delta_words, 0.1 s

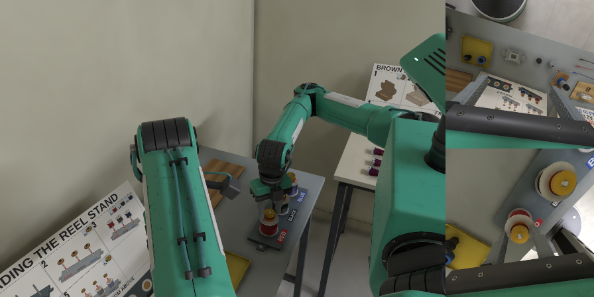R 114 747 782, 0 100 -1, 94 0 33, 44. L -87 476 420, 0 100 0, -37 0 -93, 110. Base. Camera 1644, -2 55 83, 100 3 0

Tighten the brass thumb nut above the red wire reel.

R up 32 open 36 L right 0 tipaway 0 B500500500
